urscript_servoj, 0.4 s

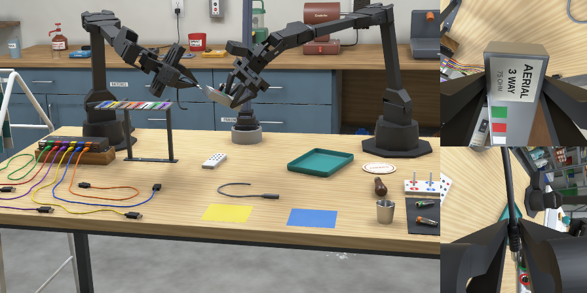R joints 33 12 88 59 89 -1, 299 -104 259, -53 68 -51, -17 50 85, 9. L joints 54 12 85 18 45 -6, 344 2 219, 19 -63 -75, 81 53 -24, 39. Camera 2019 265 627, -94 -16 -30, -16 99 -4
servoj([0.5794, 0.2029, 1.5277, 1.0334, 1.5598, -0.0101]) # right
rq_move(222) # right
servoj([0.9449, 0.2098, 1.4836, 0.3123, 0.7784, -0.1053]) # left
rq_move(103) # left

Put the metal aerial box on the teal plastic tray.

servoj([0.5814, 0.2375, 1.4555, 1.0301, 1.5812, 0.0723]) # right
rq_move(241) # right
rq_move(121) # left
